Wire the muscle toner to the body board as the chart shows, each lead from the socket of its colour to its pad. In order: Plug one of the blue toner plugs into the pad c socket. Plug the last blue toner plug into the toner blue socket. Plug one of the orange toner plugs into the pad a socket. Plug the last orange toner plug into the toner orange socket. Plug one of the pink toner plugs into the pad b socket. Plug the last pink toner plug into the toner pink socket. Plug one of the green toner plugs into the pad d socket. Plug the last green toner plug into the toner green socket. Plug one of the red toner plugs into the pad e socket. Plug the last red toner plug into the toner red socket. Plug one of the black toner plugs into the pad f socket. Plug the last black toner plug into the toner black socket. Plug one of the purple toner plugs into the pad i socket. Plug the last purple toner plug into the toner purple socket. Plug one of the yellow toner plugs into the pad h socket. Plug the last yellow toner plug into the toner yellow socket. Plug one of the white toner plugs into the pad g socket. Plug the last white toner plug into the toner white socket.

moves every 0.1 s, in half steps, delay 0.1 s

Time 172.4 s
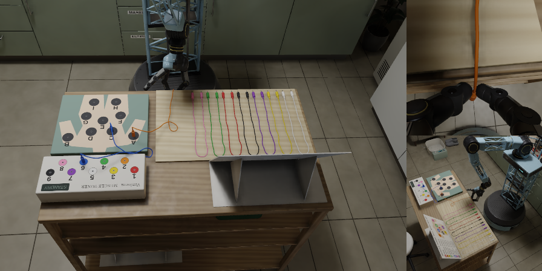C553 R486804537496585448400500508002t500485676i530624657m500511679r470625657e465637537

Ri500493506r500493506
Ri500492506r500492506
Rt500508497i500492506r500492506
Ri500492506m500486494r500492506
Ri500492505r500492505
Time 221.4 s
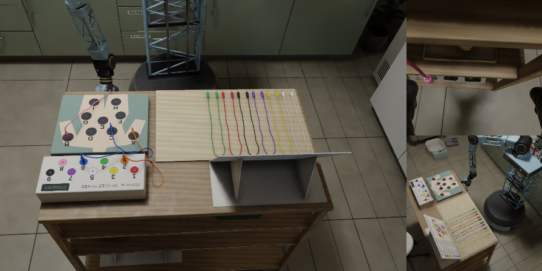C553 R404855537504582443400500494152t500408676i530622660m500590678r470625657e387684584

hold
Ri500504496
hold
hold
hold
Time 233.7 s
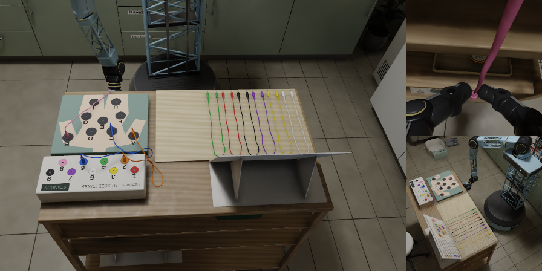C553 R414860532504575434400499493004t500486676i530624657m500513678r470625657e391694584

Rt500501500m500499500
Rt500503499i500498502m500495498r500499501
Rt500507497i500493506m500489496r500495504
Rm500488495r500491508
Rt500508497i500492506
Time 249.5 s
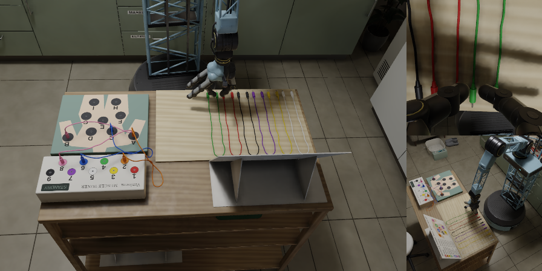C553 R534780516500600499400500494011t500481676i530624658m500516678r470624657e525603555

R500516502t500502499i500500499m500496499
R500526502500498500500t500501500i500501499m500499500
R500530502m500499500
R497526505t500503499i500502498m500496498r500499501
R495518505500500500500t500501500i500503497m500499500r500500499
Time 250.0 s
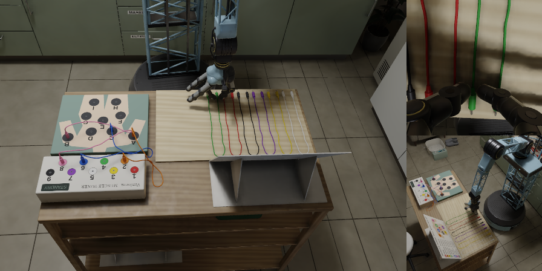C553 R534787517500600500400500493006t500483675i530622660m500513678r470624657e526608552

R492508513m500499500
R490502524t500502499i500502498m500496499r500499501
R491502532t500505498i500498502m500492497r500497503
R494502535i500495504m500492497r500495504
R496502537t500503499i500494504m500497499r500493505
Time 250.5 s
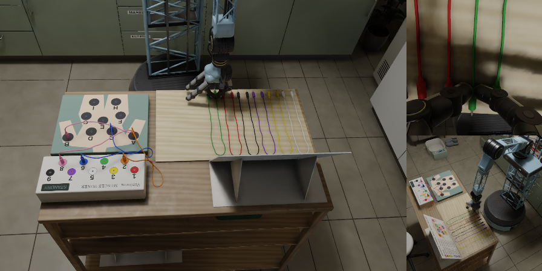C553 R532788522500600500400500493000t500486674i530619662m500508676r470620661e525608552

R496500537i500495504r500494504
R496500537i500494504r500494504
R497500531500502500500i500493505r500492505
R498500525t500500501i500497502m500501500
R499502518r500497502
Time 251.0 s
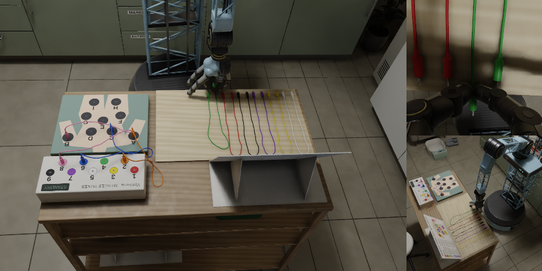C553 R531788532500600499400500494000t500487674i530609669m500508676r470608670e525605553

Ri500503498r500503498
Rt500498500i500506496m500502500r500508494
Rm500502500
Rt500497500m500503500
Rt500497500
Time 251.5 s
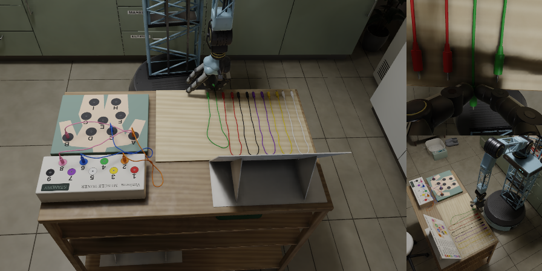C553 R531788533500600500400500494001t500487674i530616665m500511676r470614665e525605553

Rt500494501m500504501r500501500
Rt500490501i500503498m500507501r500503498
Rt500488502i500505496m500507501r500506496
Rt500487502i500505496m500506501r500507495
Rt500489502i500505496m500505501r500506495
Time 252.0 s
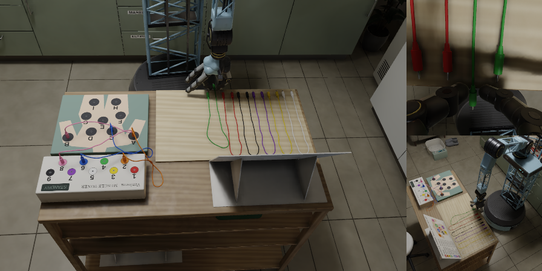C553 R531788533500600500400500494014t500479674i530618663m500517677r470619662e525605553

Rt500491502i500505495m500504501r500503497
Rt500495502i500504496m500502501r500502498
Rt500498501m500499500
Rt500502500i500503497m500495499r500499501
R500502502t500504499i500503497m500493498r500495504
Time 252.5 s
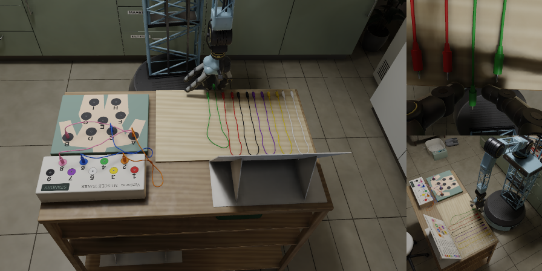C553 R531788533500600500400500494022t500475675i530620661m500520678r470624657e525605553

R501502506t500503499i500504496m500496498r500496503
R498504512t500501500m500503500r500501500
R498504523t500499501i500505496m500508502r500504497
R499506529t500498501
R498512523t500498501
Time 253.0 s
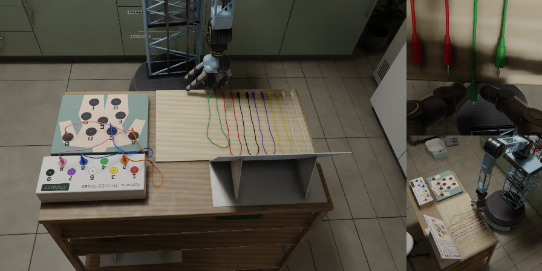C553 R531789537500600500400500494021t500476675i530621661m500521678r470624657e525605553

R498512512i500504496
R499510506
R500508502i500503497
Ri500505496
hold
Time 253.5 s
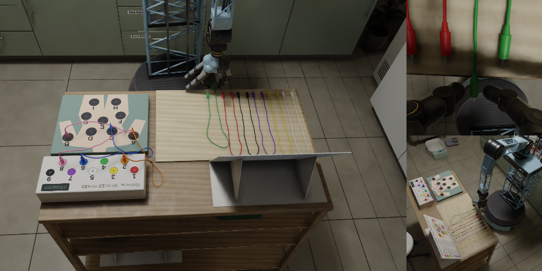C553 R531791539500600500400500494023t500476675i530621660m500522678r470625657e526607553

Rt500501500i500503497m500498500
Rt500504500m500495500
hold
Rt500504500m500495500
Rt500504500m500495500
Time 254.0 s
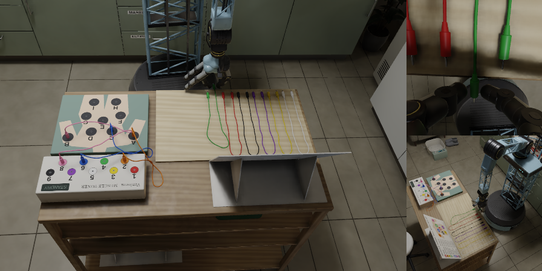C553 R531791539500600500400500494016t500479675i530625657m500518678r470625657e526607553

Rt500504500m500495500
Rt500504501m500495500
Rt500504501m500495500
Rt500501499i500499501m500496498
Rt500504498i500494505m500492496r500497503
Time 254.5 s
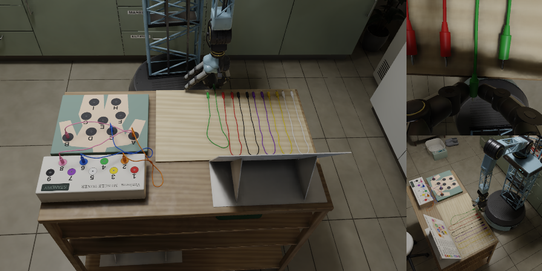C553 R531791539500600500400500494008t500482677i530625657m500514679r470625657e526607553

Rt500506496i500493506m500488494r500492507
R499502506496500501500t500507497i500493506m500489495r500491507
R500504514492502501500t500508497i500492506m500489496r500490508
R500508526484506503500i500492506r500492506
R501510532480508503500i500492506r500492505
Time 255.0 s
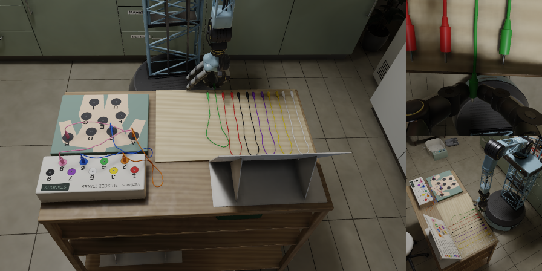C553 R531792541500600496400499495007t500482675i530615664m500513678r470614666e527608553

R501516532478508504500i500492505r500494504
R500522526476508502500i500492505r500495503e555534513
R501530520474508502500i500492505r500493504e561546512
R503532516474508504500i500492505r500494503e563554514
R501534516474508504500
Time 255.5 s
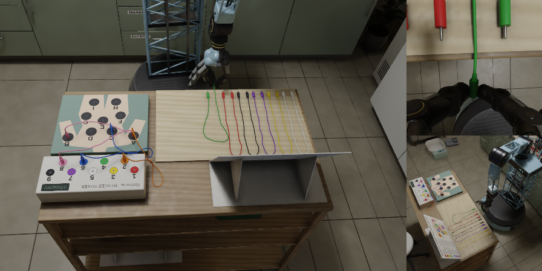C553 R531798547496597475400496503007t500483675i530604672m500513678r470604672e540614556

R500534514474508504500r500496502
R502526512480508503500i500499500r500495502
R501518508486506502500t500505498m500491497r500496502
R501510504492502501500t500502499m500497499r500501500
Rt500499500i500501500m500501500r500504498
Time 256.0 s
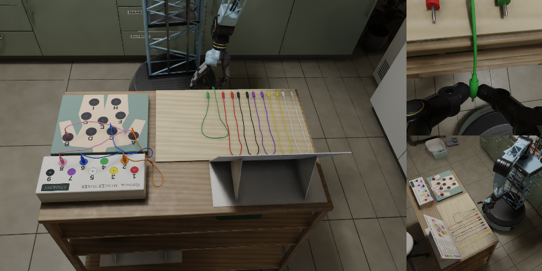C553 R531805550491591459401495510007t500482675i530599675m500513678r470598675e554629559

hold
Rt500499500m500501500
Rt500499500
Rt500497500m500503500
Rt500495500m500504500
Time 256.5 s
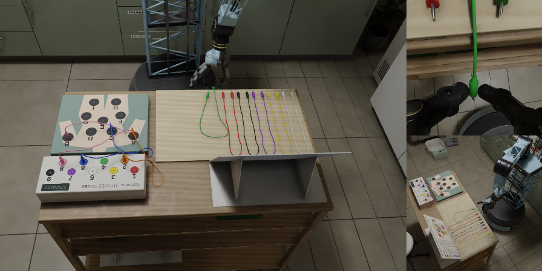C553 R531805550491590458401495510011t500480676i530600675m500515678r470602673e554629559

Rt500496500i500501499r500501499
Rt500498500i500512492m500504500r500512493
Ri500514491r500516490
R499494494i500516490r500517488
R500488488i500515489r500512491
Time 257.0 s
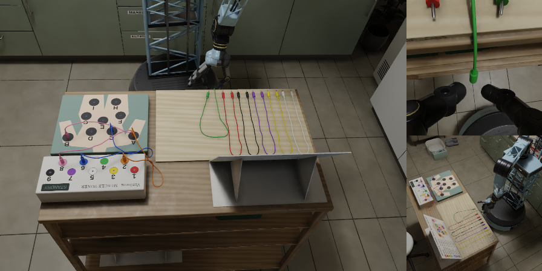C553 R531804549491590458401495510020t500477676i530613667m500520678r470616664e554629559

R501482482i500511491r500508493
R500480478i500507494r500505496
R501482480
R499486484i500502498r500504497
Rr500502498
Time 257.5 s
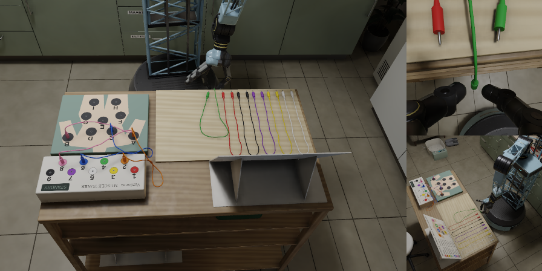C553 R531800544491590458401495510020t500477676i530624658m500521678r470624658e552623560

R500498498
Rr500501499
hold
Rr500503497
R499504496498498498500
R497508492496496499500
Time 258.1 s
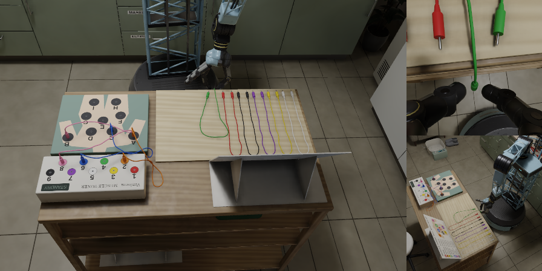C553 R531799544491590458401495510020t500477676i530625657m500521678r470623659e551623559

R494512489494496499500
R496514488493496497500
R497512492
R497508494e502510498
hold
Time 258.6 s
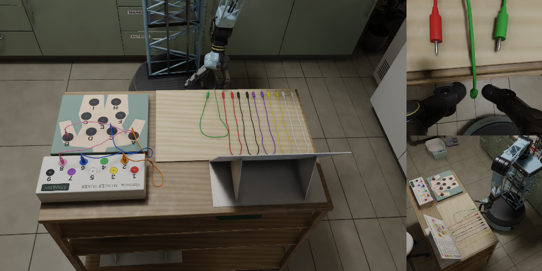C553 R530803541494589454400497507020t500477676i530625657m500521678r470622659e550628557

R500502500
hold
Rt500503500m500496500r500502498
Rt500505500m500494500
hold
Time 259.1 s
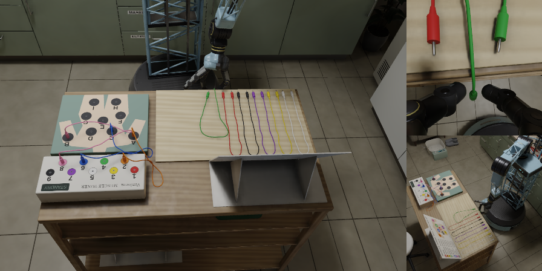C553 R530803541494589454400497507018t500478676i530625657m500519678r470622659e550628557

Rt500504500m500494500
Rt500504500m500494500
Rt500504500m500494500
Rt500504500m500494499
Rt500501500m500498499
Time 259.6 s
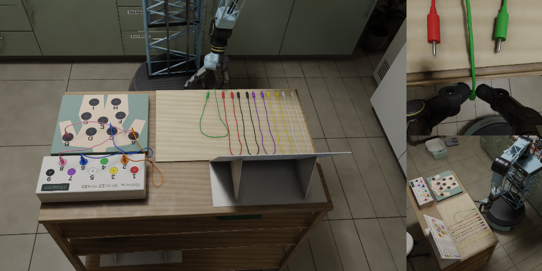C553 R530803541494589454400497507004t500483676i530625657m500511679r470621660e550628557

Rt500503499i500498502m500494497r500502498
Rt500506497i500493506m500490495r500498502
Rm500489495r500493505
Rt500507497i500492506m500489495r500492506
Ri500492506m500489496r500492506
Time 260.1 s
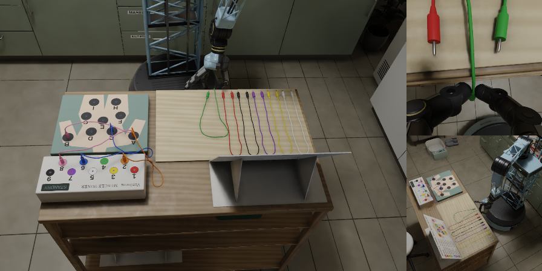C553 R530803541494589454400497507002t500484675i530619662m500510678r470616664e550628557

Ri500492506r500492505
Ri500492505m500488495r500492505
R500496500i500492505r500493504
R500488502i500492505r500492504
R498476502i500492505r500493504
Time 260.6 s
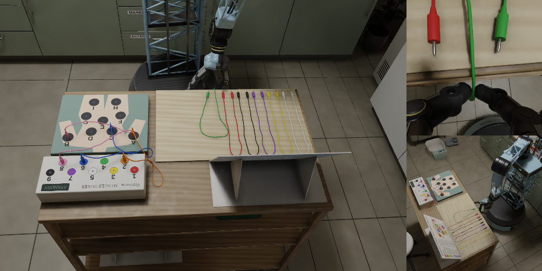C553 R530803541494589454400497507001t500484675i530608669m500509678r470606671e550628557

R498464502i500492505r500493504
R500452502i500494503r500494503
R499440504
R494428501e490424526
R487418496i500498501r500498500e485414531
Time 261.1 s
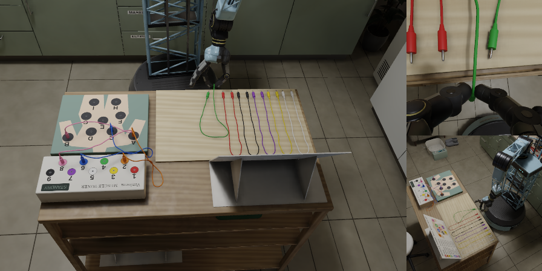C553 R530790542494589454400497507001t500484675i530598675m500509678r470596676e548612562

R482414491
R473414484
R464416478
R457416473
R448422466
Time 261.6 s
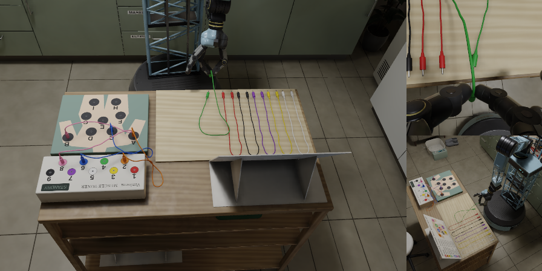C553 R523766538494589454400497507001t500484675i530596676m500509678r470594676e535587569

R439432459e436436521
R432444456498500500500e435450513
R429456453496498501500
R425468447494498501500
R418480444492500499500
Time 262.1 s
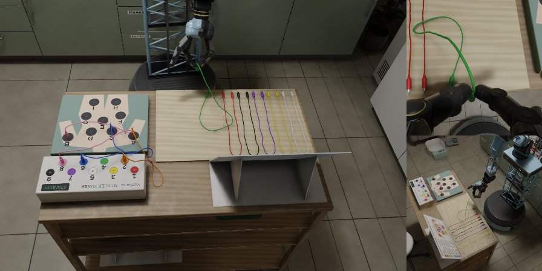C553 R507751528494588453400497507001t500484675i530596676m500509678r470594676e520576572

R414490445492500499500
R411496442492500499500e424510472
R411500442490500500500
R412502443490498500500
R411502442490498500500
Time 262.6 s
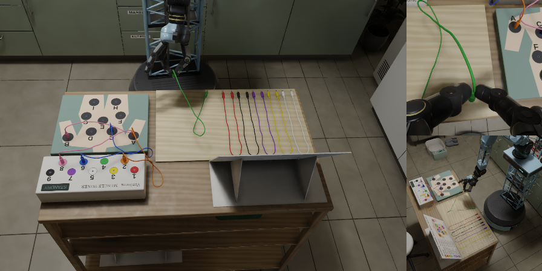C553 R481748511494584445400497506001t500484675i530596676m500509678r470594676e494577564

R409500440490500500500
R411500442490500500500e424520484
R412500443490498500500e427520486
R409500442490498500500
R409500442490500500500
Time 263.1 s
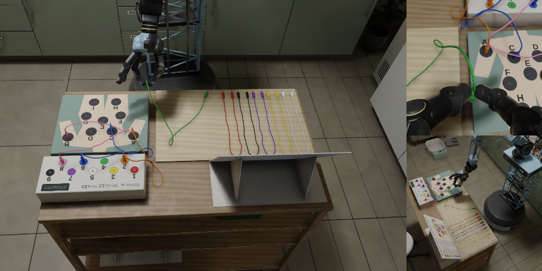C553 R459749496495579439400497505001t500484675i530596676m500509678r470594676e477581560

R409500442490500500500
R411500442490500500500e426526496
R412502443490500500500e430530495
R414502443490498500500e429532497
R418506446492498499500e433536497
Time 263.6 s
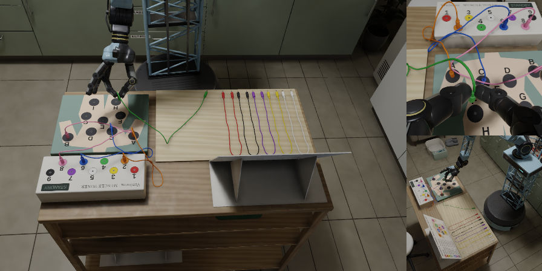C553 R434749480495573432400498505001t500484675i530596676m500509678r470594676e456588559

R425514451492500499500
R436524458494500499500
R445534462494500499500
R457540471
R468544479
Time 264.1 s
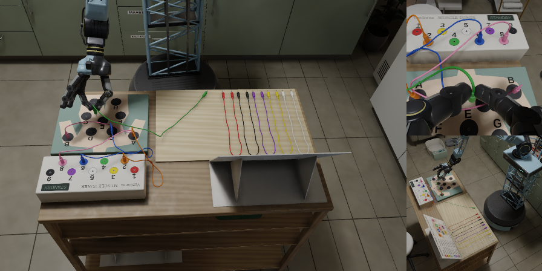C553 R413755467496569428400499504001t500484675i530596676m500509678r470594676e437603557

R479540485498500500500
R484536490
R491528493e500530486
R495520497
R497510496
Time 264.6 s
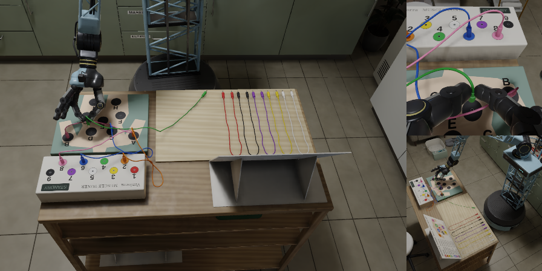C553 R408764463496568427400499504001t500484675i530596676m500509678r470594676e434611555

hold
hold
hold
hold
hold
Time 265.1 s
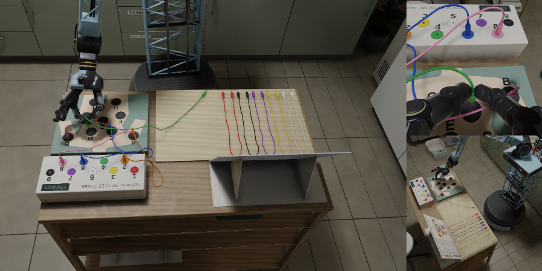C553 R408766463496568427400499504001t500484675i530596676m500509678r470594676e434613554

R501506504
R501514508
R500522512498500500500
R498526514496500503500
R500526512
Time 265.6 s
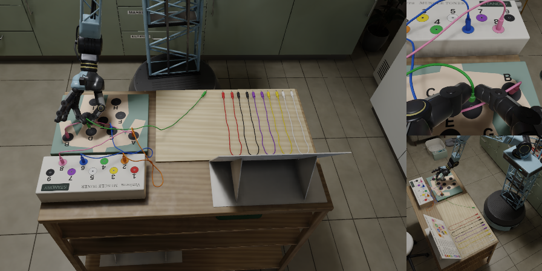C553 R408769465496568426400499504001t500484675i530596676m500509678r470594676e433615553

R501524506
R498518502
R498516502
R500512502
R502508500
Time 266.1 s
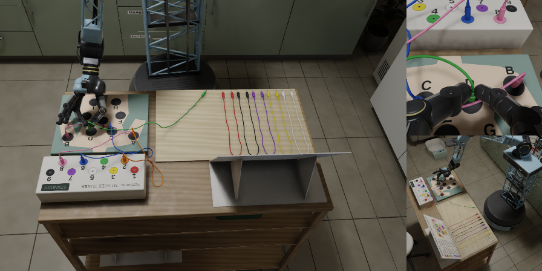C553 R408775466495567426400498504001t500484675i530596676m500509678r470594676e433621551

R500504500
hold
hold
hold
hold
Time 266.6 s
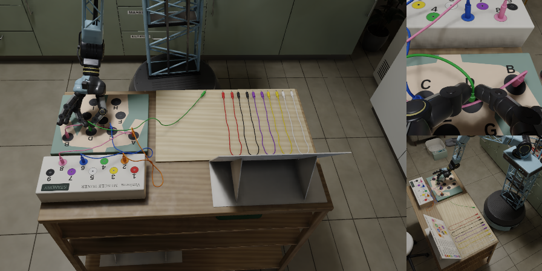C553 R408776466495567426400498504001t500484675i530596676m500509678r470594676e433621551

hold
hold
hold
hold
hold
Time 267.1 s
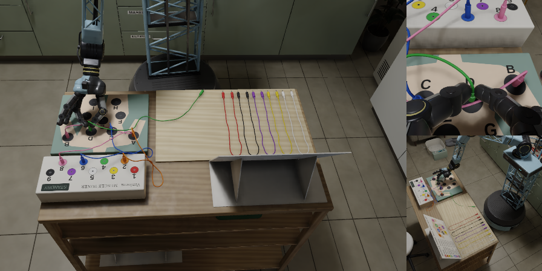C553 R408776466495567426400498504001t500484675i530596676m500509678r470594676e433621551

hold
hold
hold
hold
hold
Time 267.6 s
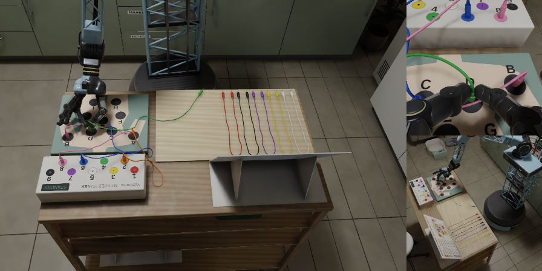C553 R408776466495567426400498504001t500484675i530596676m500509678r470594676e433621551

hold
R502504500
R502506498
R500512498
R500518500502502500500
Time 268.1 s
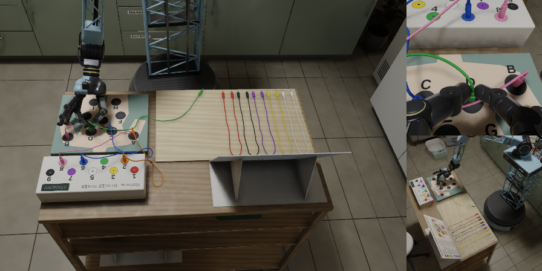C553 R408776466495567426400498504001t500484675i530596676m500509678r470594676e433621551

R500520500
R500522502
R500524502
R500522500
Re503512495
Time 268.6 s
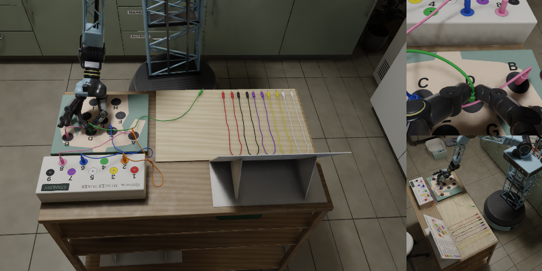C553 R408779466495567426400498505001t500484675i530596676m500509677r470594676e433624550

hold
hold
hold
R500508502
R500500502m500489496r500501500
R500500500t500504498i500507496m500494497r500508497
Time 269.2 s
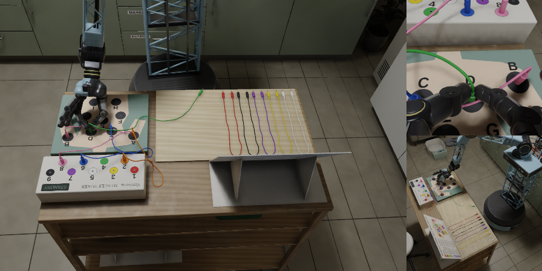C553 R408779466495567426400498505001t500484675i530596676m500509677r470594676e433624550

Rt500498500i500520488m500504500r500516491
Rt500494501i500521487m500511501r500522487
Rt500493501i500516489m500512501r500520487
Rt500493501i500513489m500510501r500514490
Rt500496500m500504500r500509493
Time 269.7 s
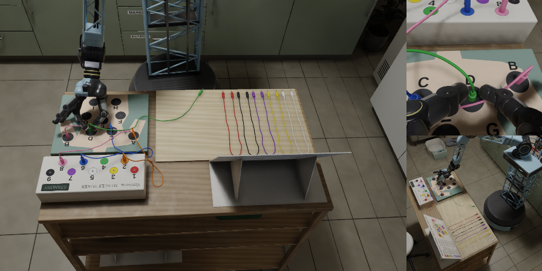C553 R408779466495568426400498505018t500478676i530618662m500520678r470620661e433623550

Rt500499500
Ri500503498
Ri500501500
hold
hold
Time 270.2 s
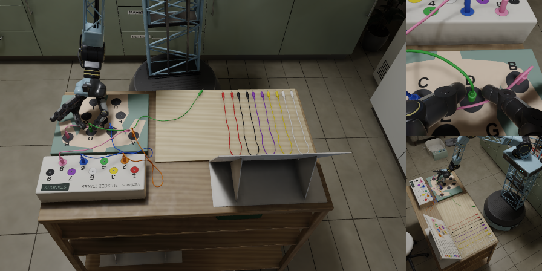C553 R408779466495568426400498505020t500477676i530625656m500520678r470624657e433623550

R501494508
R503484516
R502470524
R505456530e505452515
R508436527e511436520
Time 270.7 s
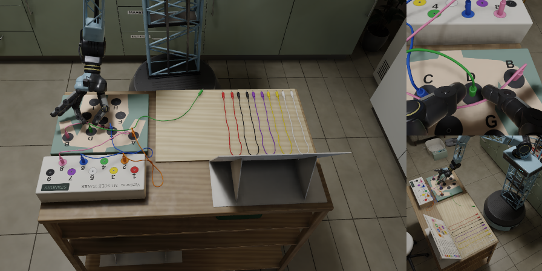C553 R408772471495567426400498505020t500477676i530625657m500521678r470624657e434616552

R513422520e514426526
R514416514e517422530
R516418510e517426532
R511436506e512442526
R509458503e507464519
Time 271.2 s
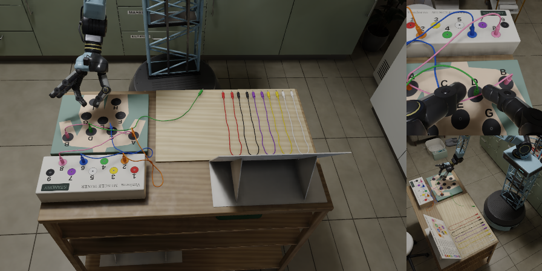C553 R412752475495567426400498505020t500477676i530625657m500521678r470624657e439597560

R504480499e502484510
Re499496504
hold
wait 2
Rt500490504m500510504
Rt500469507m500532506
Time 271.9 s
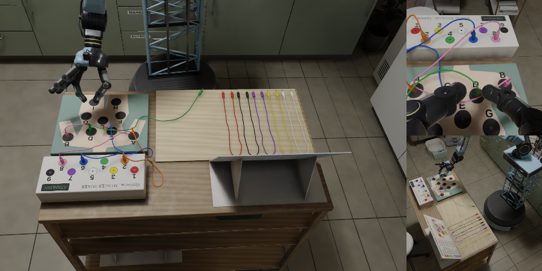C553 R412749475495568426400498505020t500477676i530625657m500521678r470624657e439595561

Rt500443504m500549504
Rt500440497m500559497
Rt500457494m500542494
Rm500524494
Rt500487496
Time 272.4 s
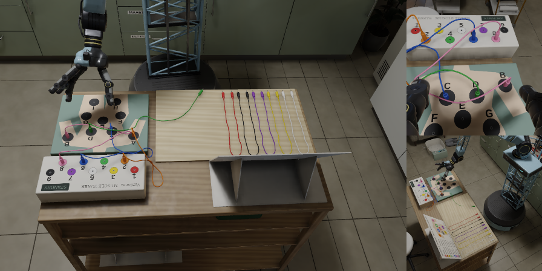C553 R412749475495568426400498505147t500415679i530625657m500585680r470624657e439595561

hold
R500500502t500498498m500499499
R507500505t500505500m500495500
R513500508502500500500t500509500m500492500
R524498510506502499500t500510499m500490500
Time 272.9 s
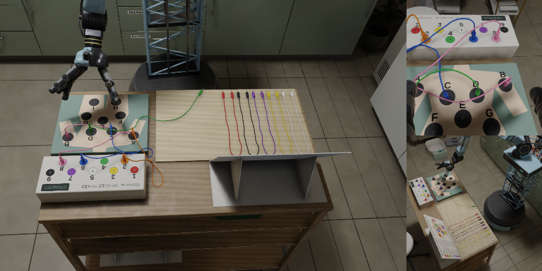C553 R413749475495568426400498505152t500409677i530625657m500588678r470624657e439595561

R533498515508504499500t500510499m500490500
R544498521510506498500t500509499m500490499
R553498526512506498500t500507500m500490500
R564498530516508497500t500506500m500489500e562472496
R568498533516508497500t500506500m500489500e572472496
